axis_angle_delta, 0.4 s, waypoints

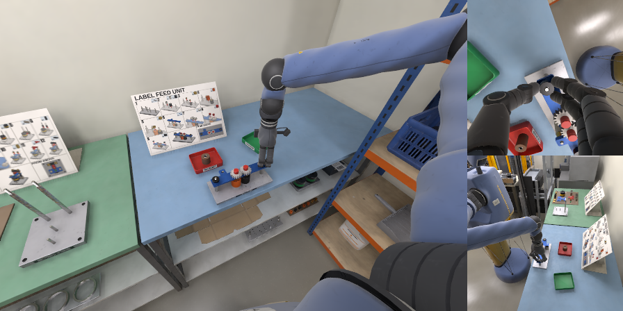R 631 -331 104, 0 0 -100, -94 35 0, 19, tips 0 -21 176, 15 21 178, -15 21 177. Base. Camera 134 -34 674, 68 -22 -70, -32 -95 0

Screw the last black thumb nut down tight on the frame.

position: -0.1 -0.1 0.0; rotation: 0.00 0.00 -1.00 44.9; gripper: 0.5; thumb: 0.0 0.6 -0.2; index: 0.0 -0.4 -0.1; middle: 0.0 -0.5 -0.2
base: 0.0 0.0 0.0
